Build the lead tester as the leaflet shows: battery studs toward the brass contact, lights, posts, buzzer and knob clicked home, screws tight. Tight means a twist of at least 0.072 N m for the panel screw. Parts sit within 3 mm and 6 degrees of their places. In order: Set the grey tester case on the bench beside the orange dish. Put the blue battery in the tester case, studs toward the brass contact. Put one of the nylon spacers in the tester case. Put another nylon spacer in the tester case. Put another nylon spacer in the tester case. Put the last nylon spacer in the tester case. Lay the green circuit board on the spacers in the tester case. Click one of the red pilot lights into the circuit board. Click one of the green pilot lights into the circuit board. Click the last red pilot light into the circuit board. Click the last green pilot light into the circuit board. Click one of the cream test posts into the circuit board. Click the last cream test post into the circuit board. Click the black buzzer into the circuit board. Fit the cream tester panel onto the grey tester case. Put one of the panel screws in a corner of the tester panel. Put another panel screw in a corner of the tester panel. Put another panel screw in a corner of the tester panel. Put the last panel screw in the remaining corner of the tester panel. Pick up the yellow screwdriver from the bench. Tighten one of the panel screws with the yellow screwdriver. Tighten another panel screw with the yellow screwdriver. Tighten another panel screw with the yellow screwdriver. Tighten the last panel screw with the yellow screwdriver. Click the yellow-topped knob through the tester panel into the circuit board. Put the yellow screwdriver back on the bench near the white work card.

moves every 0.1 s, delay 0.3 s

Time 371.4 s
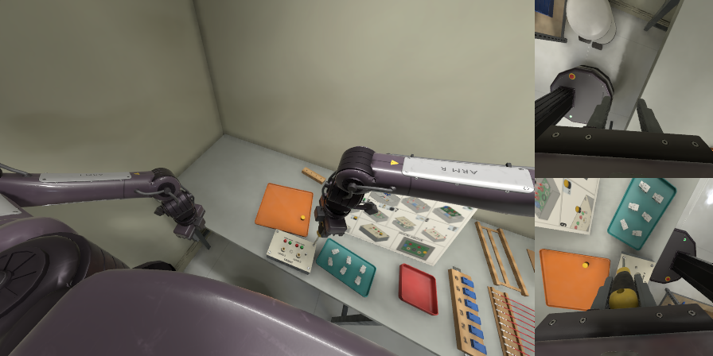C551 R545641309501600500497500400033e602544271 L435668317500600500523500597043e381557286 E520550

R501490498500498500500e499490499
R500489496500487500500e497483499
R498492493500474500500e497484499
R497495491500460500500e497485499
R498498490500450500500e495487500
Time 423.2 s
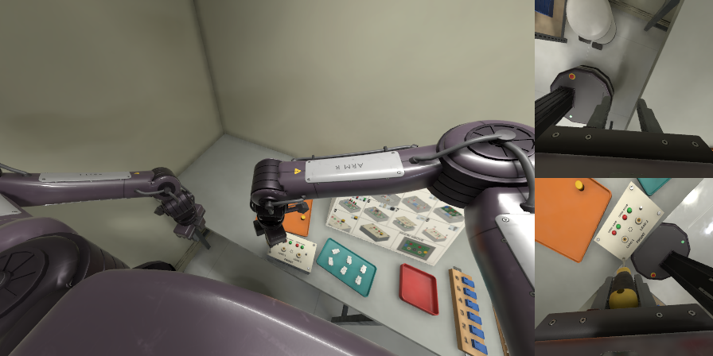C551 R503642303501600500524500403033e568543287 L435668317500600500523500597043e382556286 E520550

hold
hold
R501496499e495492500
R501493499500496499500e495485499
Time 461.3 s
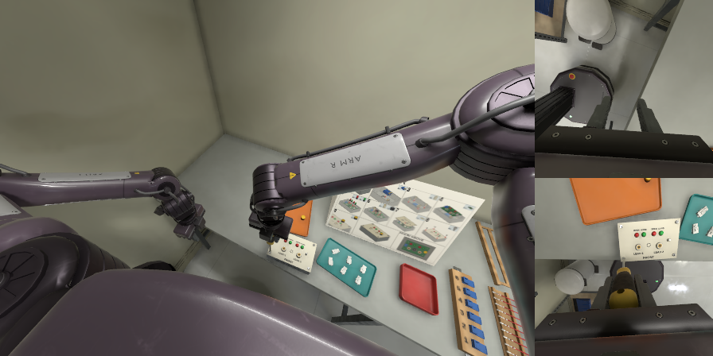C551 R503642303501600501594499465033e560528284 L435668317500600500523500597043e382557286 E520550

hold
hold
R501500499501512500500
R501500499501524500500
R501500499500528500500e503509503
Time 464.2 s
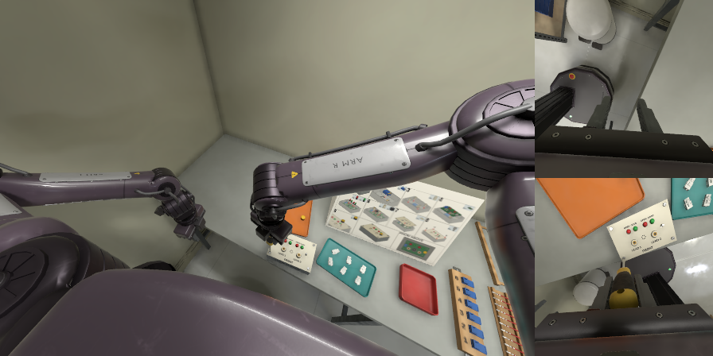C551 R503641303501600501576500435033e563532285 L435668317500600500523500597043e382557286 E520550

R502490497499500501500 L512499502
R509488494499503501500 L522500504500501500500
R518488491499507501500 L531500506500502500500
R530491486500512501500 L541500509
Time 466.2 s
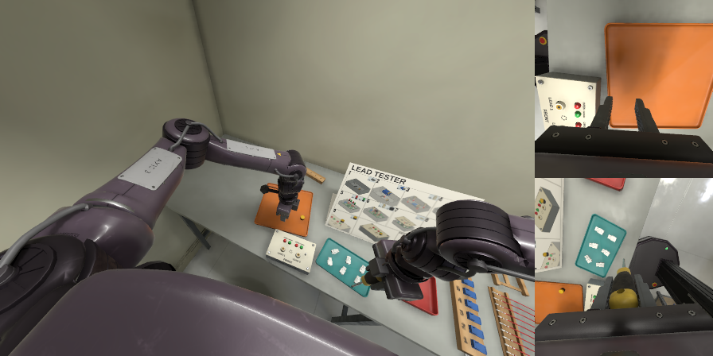C551 R573635271499600500485500401033e626539226 L523671339500600500535500593036e459568326 E520550

R526498487499511500500 L520515506
R517498492500508500500 L509515504
R509499496500505499500 L501511501
R503499498 L498506500
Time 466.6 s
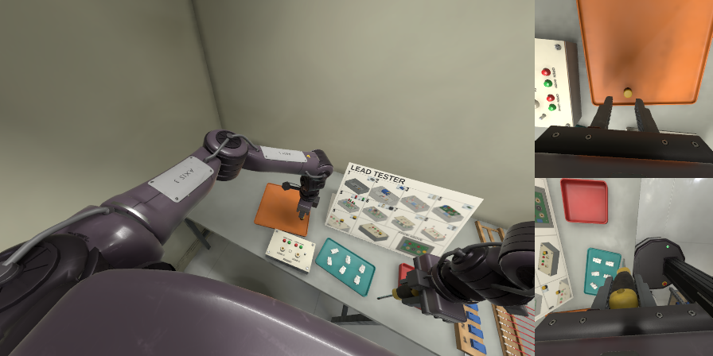C551 R588635264499600500465500406033e627546208 L538674342499600500538501593036e474570322 E520550

hold
hold
hold
hold
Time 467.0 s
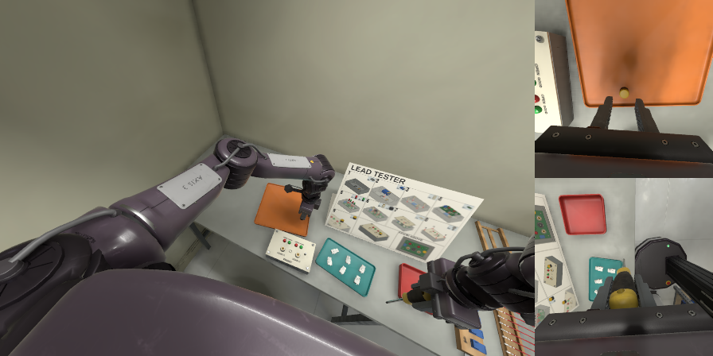C551 R592635262500600500459500409033e627550200 L540679343499600500538500593036e479574318 E520550

L498499500
R498498500 L496499500
hold
R498498500
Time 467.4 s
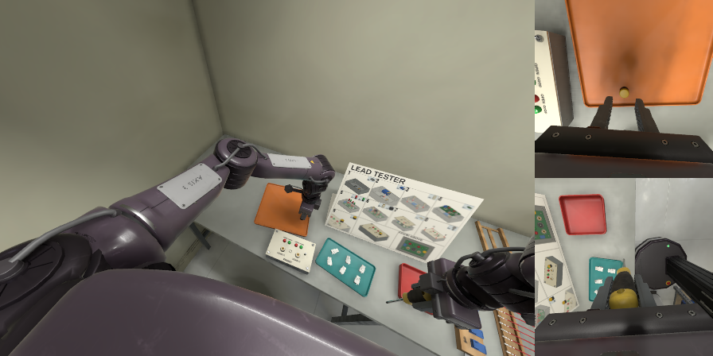C551 R592635262500600500459500409033e627550200 L540678343499600500538500593036e479574318 E520550

hold
hold
L498503499
L498508500500500499500
L498514499
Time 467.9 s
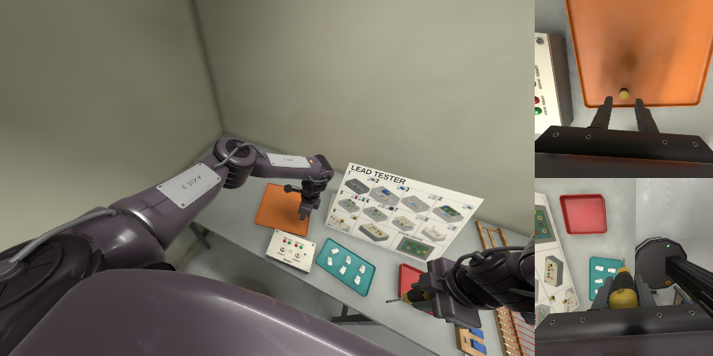C551 R592635262500600500460500409033e627550201 L539678343500600500538500593036e479574318 E520550

L498518499
L498516499
L498510500
L499505499
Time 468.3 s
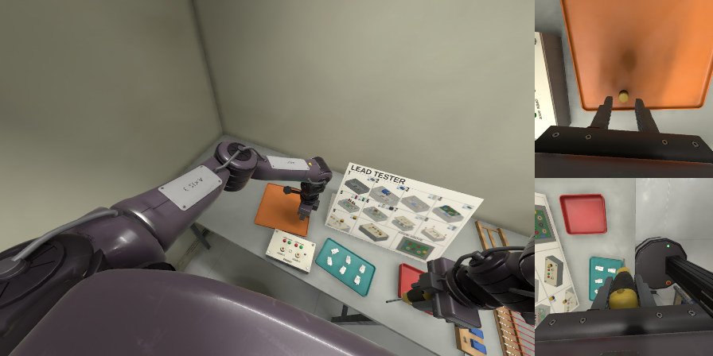C551 R592635262500600500459500409033e627550201 L539682343500600500538500593036e479576317 E520550

hold
L498499499
L498499499500501500475
hold
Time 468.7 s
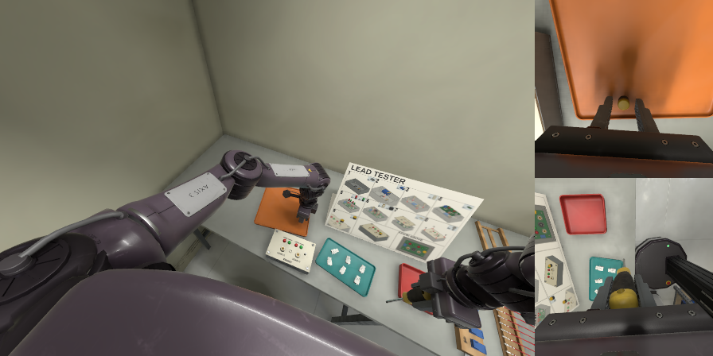C551 R592635262500600500459500409033e627550201 L539688343500600500538500593036e482579315 E520550

hold
hold
hold
hold
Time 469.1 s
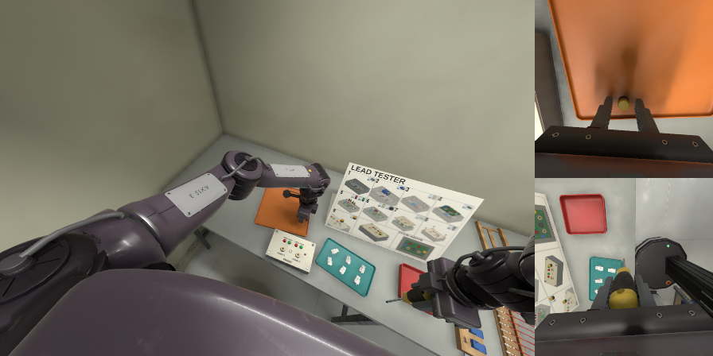C551 R592635262500600500459500409033e627550201 L539688343500600500539500592023e482579315 E520550

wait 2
L498494499
L498489499
L498480499e496486507
L498472498e494481510
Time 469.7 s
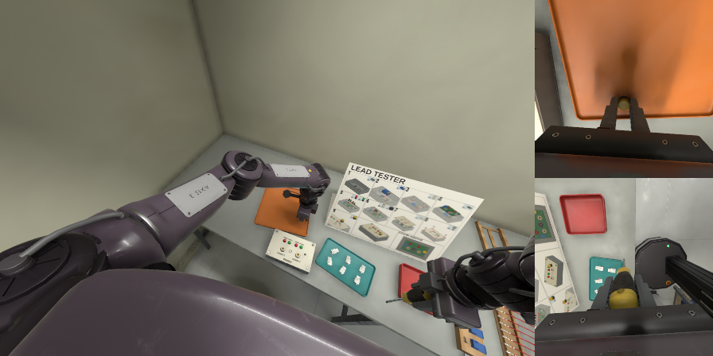C551 R592635262500600500459500409033e627550201 L539688343500600500539500592018e482579315 E520550

L497464493e489479512
L497462486e485480511
L496473471e485487508
L495487456499499500500e488497505
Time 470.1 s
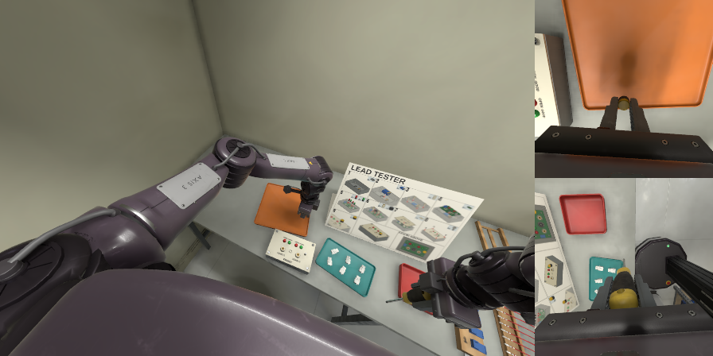C551 R592635262500600500459500409033e627549201 L539678343500600500539500592018e478573318 E520550

L494494450e492502503
L494495450e495501502
L495495451e499503500
L495495454
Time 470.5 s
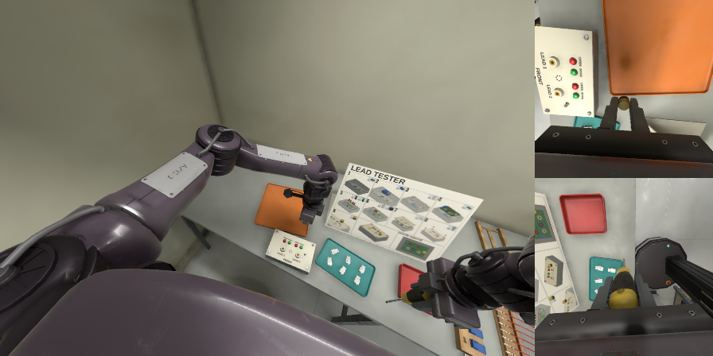C551 R592635262500600500459500409033e627550201 L538668328501600500538500593018e471568323 E520550

L496497461
L496501469
L497505482
L498507493
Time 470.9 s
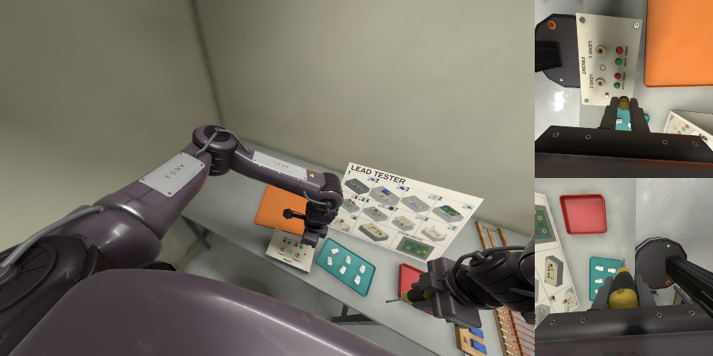C551 R592635262500600500459500409033e627550201 L536666308501600500538500593018e469569324 E520550

L499504498
L499501499
hold
hold
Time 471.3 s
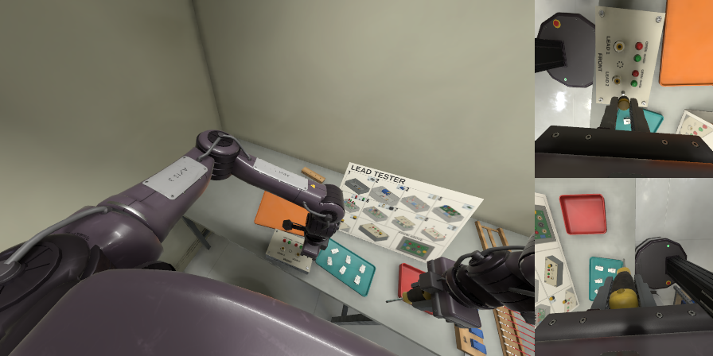C551 R592635262500600500459500409033e627549201 L535668301500600500538500593018e470571323 E520550

L499503499501500500500
L499507498
L499511499
L499514500
L499512499
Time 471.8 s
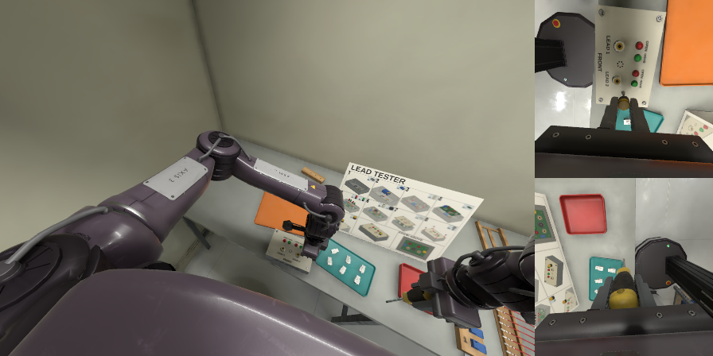C551 R592635262500600500459500409033e627549201 L535669301500600500538500593018e471572322 E520550

L498509499
L498507500
L498509500
hold
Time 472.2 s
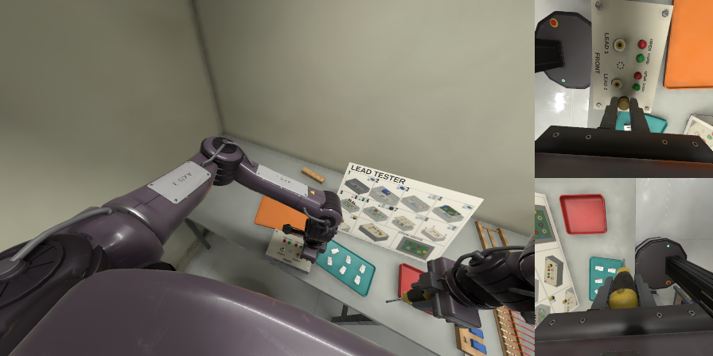C551 R592635262500600500459500409033e627549201 L535674301500600500538500593018e471575321 E520550

hold
hold
L499502499
hold
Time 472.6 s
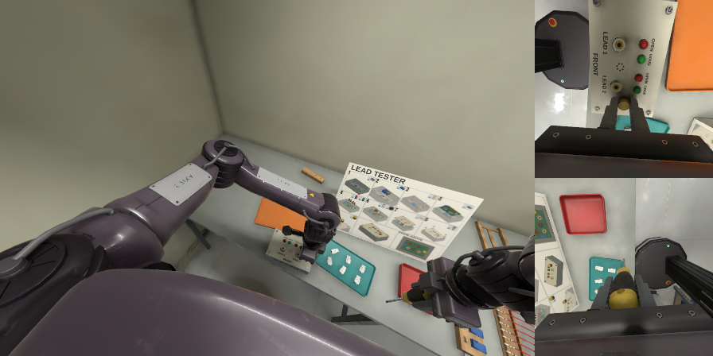C551 R592635263500600500459500409033e627549201 L535677301500600500538500593018e472576321 E520550

L499503500
hold
hold
hold
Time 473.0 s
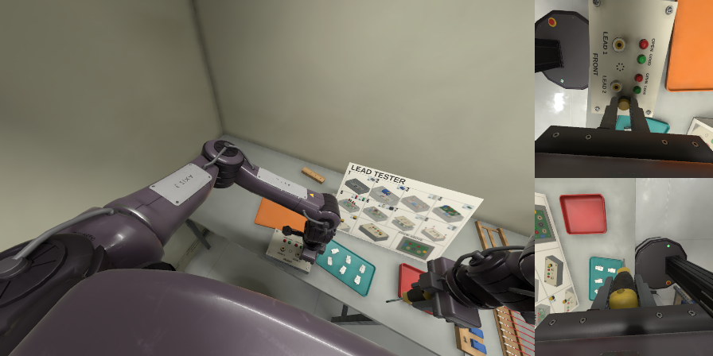C551 R592635263500600500459500409033e627549201 L536677301500600500538500593018e472576321 E520550

hold
L499500500
hold
L499500500
hold
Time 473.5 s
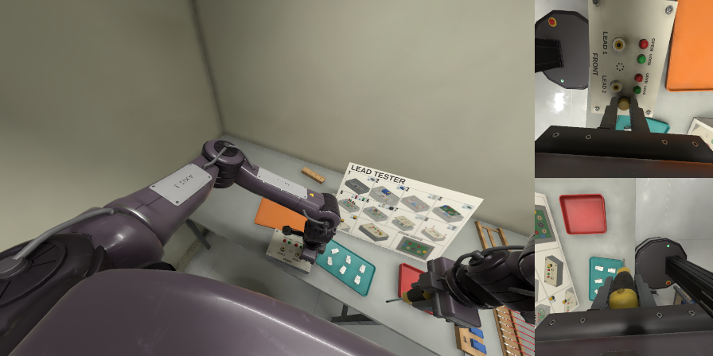C551 R592635263500600500459500409033e627549201 L536677301500600500538500593018e472576321 E520550

L499499499
hold
hold
hold
L499499500500500500515
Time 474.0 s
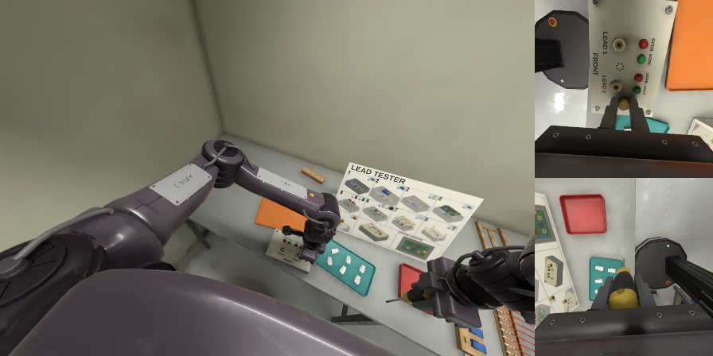C551 R592635263500600500459500409033e627549201 L535677301500600500538500593018e472576321 E520550

L499499500500500500507
hold
hold
hold
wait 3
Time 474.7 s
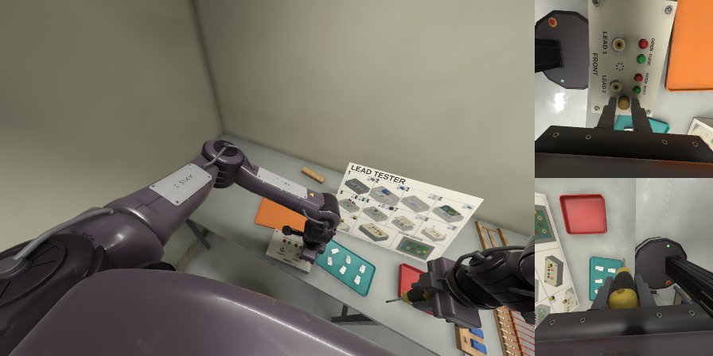C551 R592635262500600500459500409033e627549201 L535677301500600500538500593025e471576321 E520550

R494500501
R488500504
R479499508500499500500
R470499511500498500500
R461500515500498500500 L498497499
R454501519501498500500e491478563 L499492498500500499519
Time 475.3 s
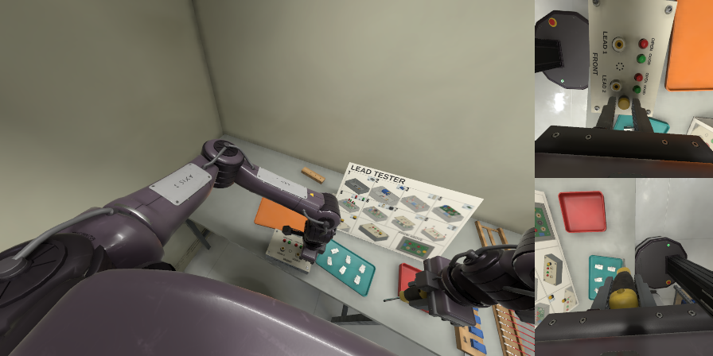C551 R590635264500600500459500409033e627548204 L535677301500600500538500593025e471576321 E520550

R451501520501497500500e483482568 L501482496499500496500
R452502519501497502500e483492557 L502473491496499491500
R462506513504498512500e500509509 L506465483493499482500
R476509507508499523500e518523456 L509459476490499474500
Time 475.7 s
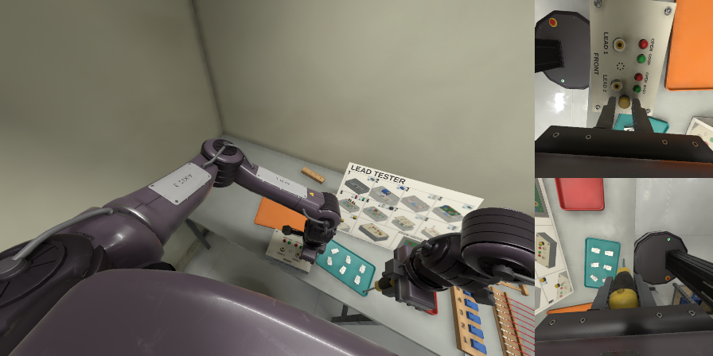C551 R571636271500600500463500407033e623538235 L535674300501600500538500593025e469574322 E520550

R486508503511500530500e522535424 L512455471488499470500
R492507502512501531500e513538421 L512455471488499470500
R496506502511501526500 L509461476490499474500
R497505503509500521500 L506468483492499478500
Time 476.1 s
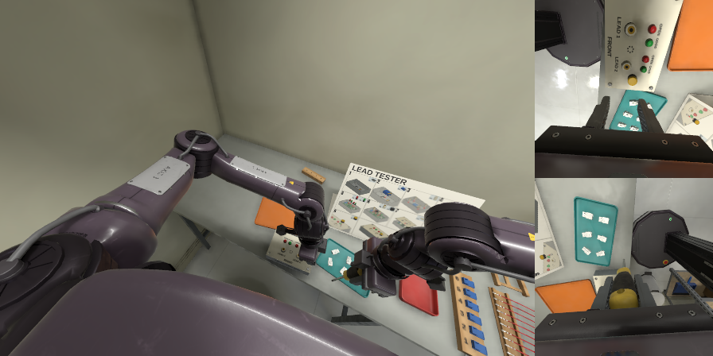C552 R558639276482598505466499406033e626542231 L539661293526596490536499593044e455573324 E520550

R497504503506500515500 L503478489494500485500
R499502501504501509500 L502487494496500491500
L501494496498500495500
L500498497
